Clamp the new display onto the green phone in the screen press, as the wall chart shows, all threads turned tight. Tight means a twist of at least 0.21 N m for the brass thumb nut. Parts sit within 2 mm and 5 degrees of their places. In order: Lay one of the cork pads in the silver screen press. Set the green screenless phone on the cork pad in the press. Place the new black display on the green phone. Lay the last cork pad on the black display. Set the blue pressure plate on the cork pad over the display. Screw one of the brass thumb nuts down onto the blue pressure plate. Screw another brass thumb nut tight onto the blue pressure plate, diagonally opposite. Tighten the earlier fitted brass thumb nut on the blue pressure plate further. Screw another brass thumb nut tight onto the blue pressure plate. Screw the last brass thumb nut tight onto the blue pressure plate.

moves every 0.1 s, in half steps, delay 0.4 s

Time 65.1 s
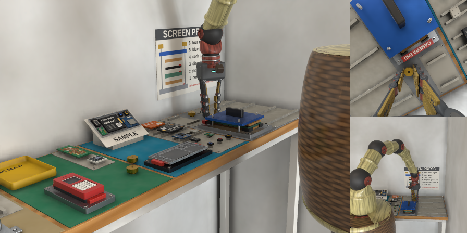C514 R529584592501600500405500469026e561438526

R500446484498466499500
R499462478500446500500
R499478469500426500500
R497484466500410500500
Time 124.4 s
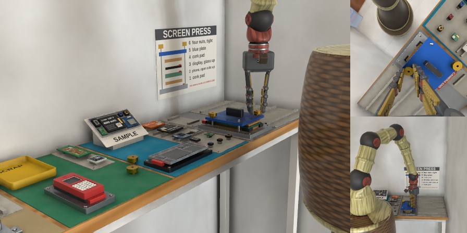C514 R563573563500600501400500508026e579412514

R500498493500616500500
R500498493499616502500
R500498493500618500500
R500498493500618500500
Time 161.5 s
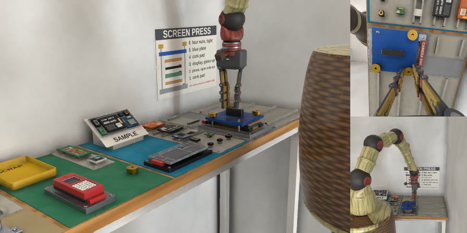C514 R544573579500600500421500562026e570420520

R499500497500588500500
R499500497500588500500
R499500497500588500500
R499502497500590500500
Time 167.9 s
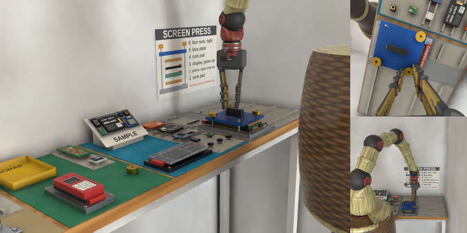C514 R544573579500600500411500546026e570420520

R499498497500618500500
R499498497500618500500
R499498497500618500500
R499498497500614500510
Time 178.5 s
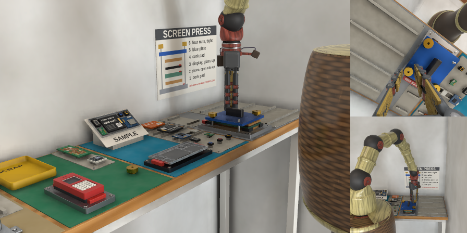C514 R544573579500600500501500400035e569420520

R499496497500382500487
R501496498500386500500
R502496497500394500500
R501496498502418501500
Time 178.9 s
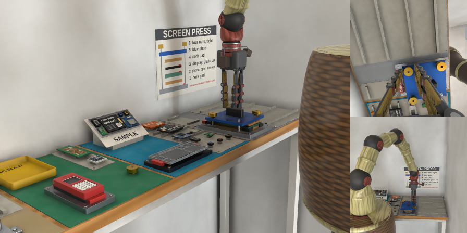C514 R544573578500600500574500433035e569420520

R499496497502454501500
R500496496500518500500
R500496496500578500500
R500496496500610500500
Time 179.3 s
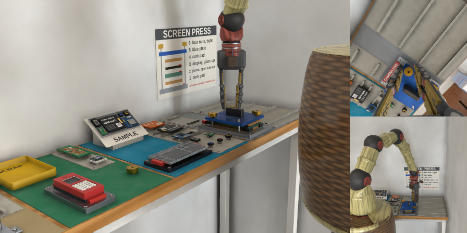C514 R544573579500600500600500504034e569420520

R500496496500616500494
R500496496500616500500
R500496496500616500500
R500496496500616500500
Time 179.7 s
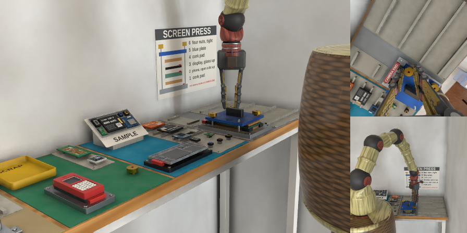C514 R544573579500600500598500481026e569420520

R500496496500616500500
R500496496500616500500
R500496496500616500500
R500496496500616500500
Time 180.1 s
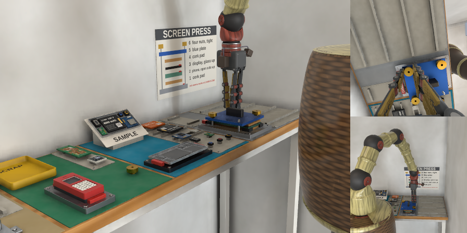C514 R544573579500600500554500416026e569420520

R500496496500616500500
R500496496500616500500
R500498496500618500500
R500498496500618500500
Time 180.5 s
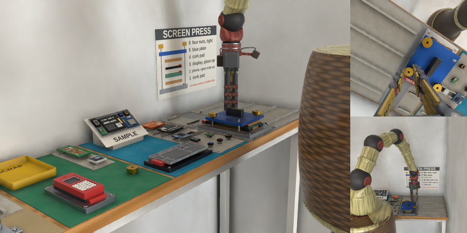C514 R544573579500600500476500403026e569420520

R500498496500616500500
R500498496500616500500
R500498496500616500500
R500498496500616500500
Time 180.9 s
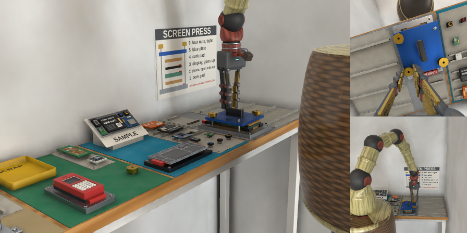C514 R544573579500600500412500452026e569420520

R500498496500616500500
R500498496500616500500
R500498496500616500500
R500498496500616500500
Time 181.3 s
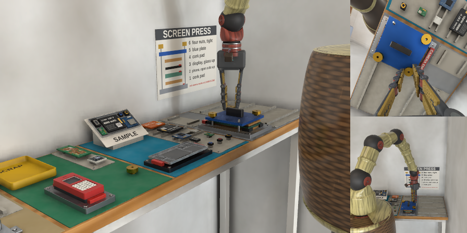C514 R544573579500600500405500531026e569420520

R500498496500616500500
R500498496500616500500
R500498496500616500500
R500498496500616500500
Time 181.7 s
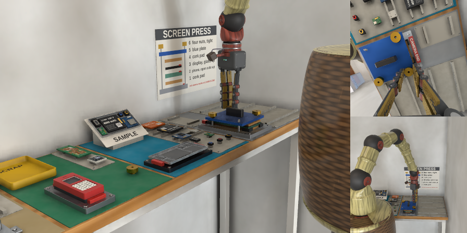C514 R544574579499600500457500590026e570420520

R500498496500614500510
R500498496500596500509
R500498496498570499500
R500498496500538500500
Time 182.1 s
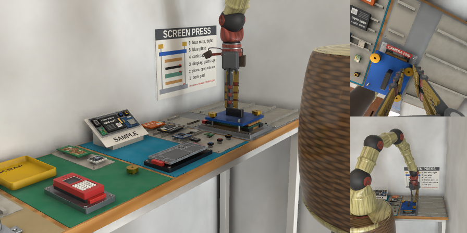C514 R544574579499600500537500593026e570420520

R500494500
R501494498500502500500
hold
hold
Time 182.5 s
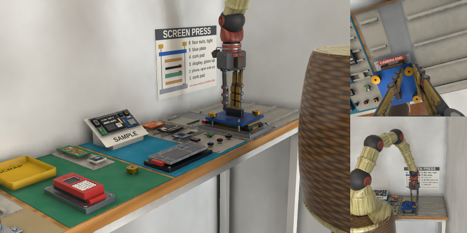C514 R544574578500600500583500555035e569420520

hold
R501496498500454500500
R501496498500408500500
R501496498502384501500
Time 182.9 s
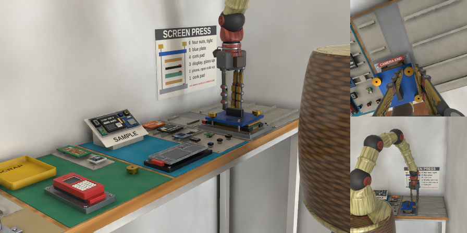C514 R544574578500600500585500553035e569420520

R499496497502382501500
R500496496500382500500
R500496496500382500500
R502496497500382500500
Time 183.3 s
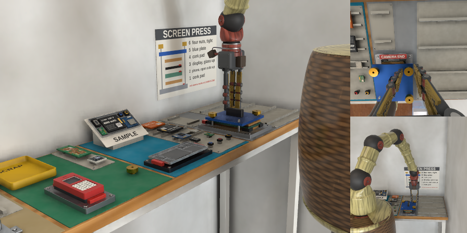C514 R544574579500600500557500582035e569420520

R501496498500382500500
R501496498500382500500
R501496498500382500500
R502496497500382500500
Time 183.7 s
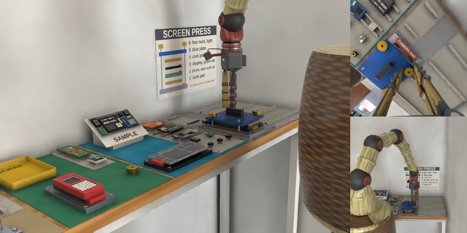C514 R544574578500600500478500597035e569420520

R502496497500382500500
R499498497500384500500
R499498497500384500500
R499496497500382500500
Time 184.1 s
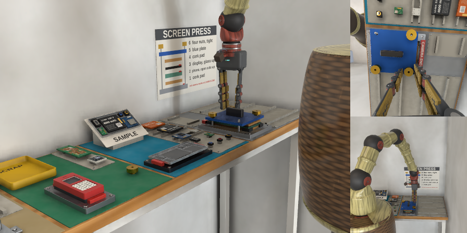C514 R544574579500600500413500549035e569420520

R501496498500382500500
R501496498500382500500
R501496498500382500500
R499496497500382500500
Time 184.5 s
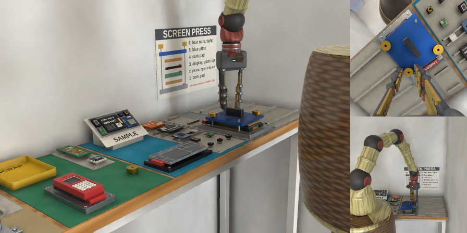C514 R544574579500600500405500469035e569420520

R499496497500382500500
R500496496500382500500
R499496497502382501500
R499496497502382501500
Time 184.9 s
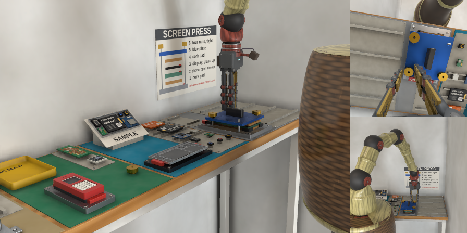C514 R544574579500600500459500409035e569420520

R501496498500384500500
R502496497500384500500
R500496496500382500465
R500496496500386500500
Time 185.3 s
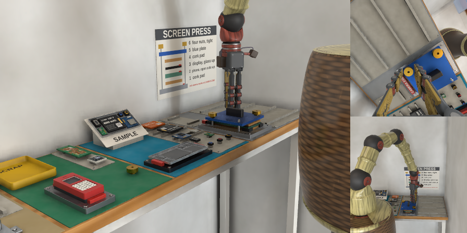C514 R544574579500600500539500408035e569420520

R499496497500394500500
R501496498500418500500
R501496498500444500500
R502496497500472500500
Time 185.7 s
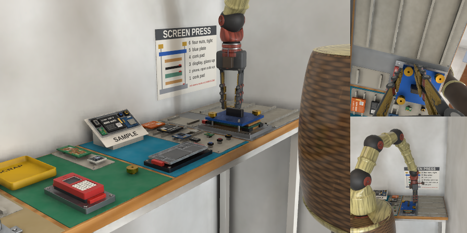C514 R544574579500600500594500467035e569420520

R500496496
hold
hold
hold
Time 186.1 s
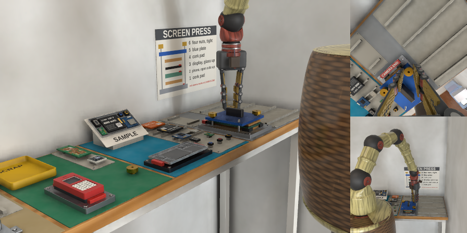C514 R544574579500600500598500518026e569420520

hold
R500496496500544500500
R500496496500588500500
R500496496500612500500
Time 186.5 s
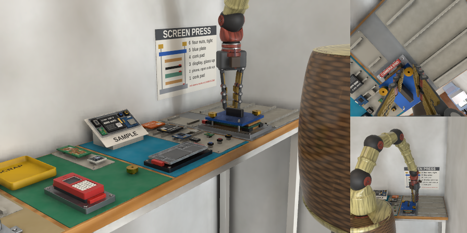C514 R544574579500600500598500519026e569420520

R500496496500614500500
R502496497500614500500
R502496497500614500500
R502496497500614500500
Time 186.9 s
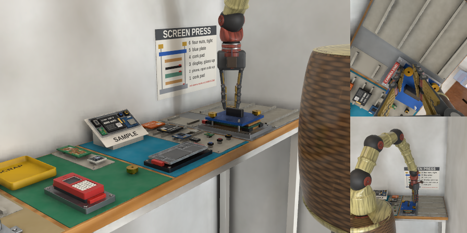C514 R544574579500600500598500481025e569420520

R500496496500614500500
R500496496500614500500
R500496496500614500500
R500496496500612500500
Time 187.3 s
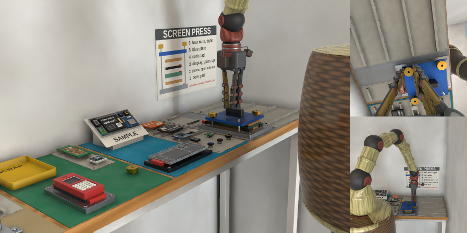C514 R544574579500600500556500417025e569420520

R500496496500612500500
R500496496500612500500
R500496496500614500500
R500496496500614500500
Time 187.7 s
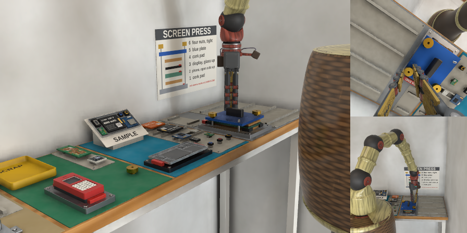C514 R544574579500600500479500402025e569420520

R500496496500614500500
R500496496500612500500
R500496496500612500500
R500496496500612500500
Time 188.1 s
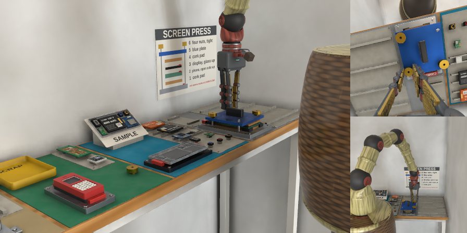C514 R544574579499600500416500446025e570420520

R500496496501608503500
R502496497499584502500
R502496497499558502500
R502498501504506498500
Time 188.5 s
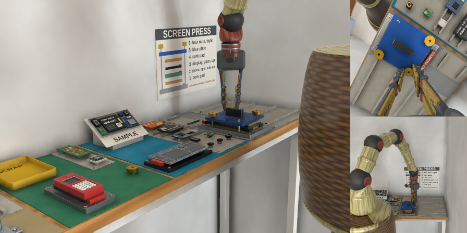C514 R544574579501600500402501522026e569420520

hold
hold
R502496501501500498500
hold
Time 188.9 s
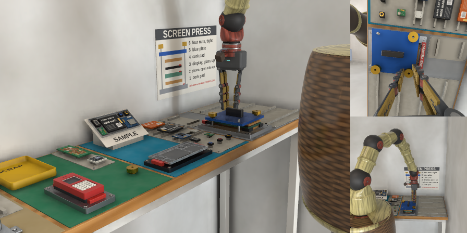C514 R544574578499600500416499554026e570420520

R501496498500500500500
hold
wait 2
R500496496500500500500
hold
